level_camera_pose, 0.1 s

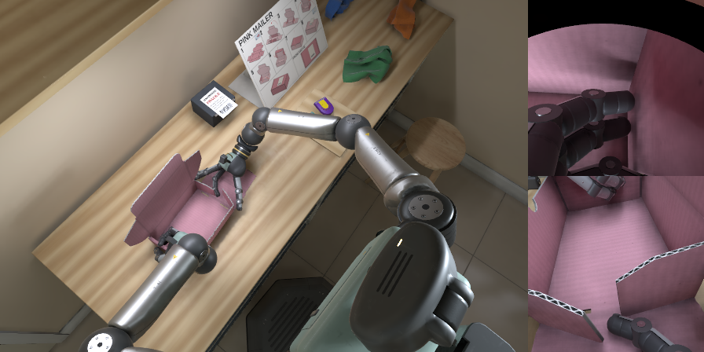R -103 1147 439, -52 41 -75, -80 8 59, 126, tips 0 -96 132, 23 87 141, 0 101 131, -23 -2 140. L -247 1136 273, -58 73 36, -54 -2 -84, 11, tips 0 33 148, 23 4 137, 0 4 138, -23 17 107. Base. Camera 1999, 5 91 40, 100 -5 0
R474787360448541425420508559126t500500500i500500500m500500500r500500500 L438784318442573536446498416011t500500500i500500500m500500500r500500500 B500500500

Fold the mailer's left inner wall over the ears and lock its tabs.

Rr500497496 L438780318442574535447499415011r500499507
